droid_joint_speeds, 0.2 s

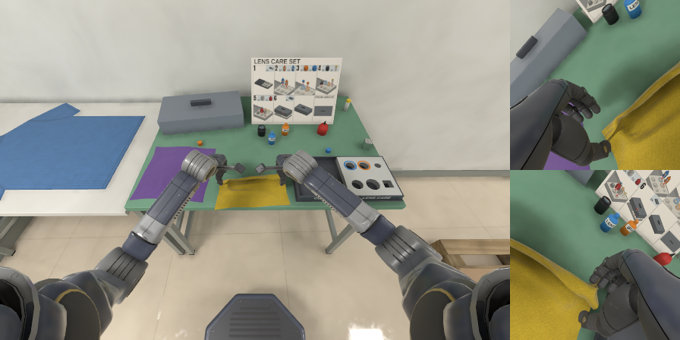R joints 34 42 -76 89 15 -70 45, 555 -98 896, 3 0 -100, 100 5 3, 42, tips 15 18 124, 21 75 126, 4 75 125, -13 76 122, -28 78 110. L joints 33 32 -61 91 10 -71 30, 555 125 898, 3 0 -100, -100 5 -3, 42, tips 15 -19 125, 21 -75 125, 4 -75 125, -13 -76 122, -28 -78 109. Torso joints 645. Base. Head 0 52. Camera 109 0 1499, 62 0 -79, 0 -100 0

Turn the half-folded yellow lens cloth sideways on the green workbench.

[-0.02, -0.05, 0.07, 0.00, -0.03, -0.02, -0.05, 0.56, 0.000, 0.000, 0.000, 0.000, 0.000, 0.000, 0.000, 0.000, 0.000, 0.000, 0.000, 0.000, 0.000, 0.000, 0.000, -0.34, -0.26, 0.61, 0.01, -0.20, -0.05, -0.33, 0.57, 0.000, 0.000, 0.000, 0.000, 0.000, 0.000, 0.000, 0.000, 0.000, 0.000, 0.000, 0.000, 0.000, 0.000, 0.000, -0.003, 0.000, 0.000, 0.00, 0.00, 0.00]
